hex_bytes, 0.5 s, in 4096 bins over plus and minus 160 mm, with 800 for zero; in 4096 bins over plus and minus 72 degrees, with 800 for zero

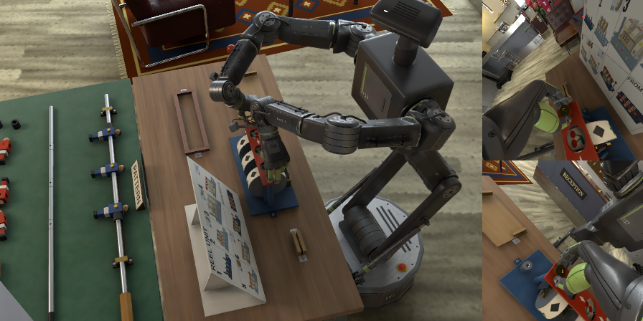R -23 1364 1299, 1 100 0, 89 0 46, 20, tips 15 30 124, 23 65 125, 7 65 125, -10 42 58, -21 40 53. L 33 1364 1053, -1 100 0, -31 -1 95, 19, tips 15 -30 124, 24 -64 126, 7 -64 125, -9 -40 58, -21 -40 52. Base. Camera 2392, -3 77 63, 100 4 0

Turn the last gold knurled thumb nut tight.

80581080D808806BA6F108008008008008008008008008008008008007FB80A7F47FF7F78037F9800B85F528008008008008008008008008007F37F97FC7F97F27F0800800800
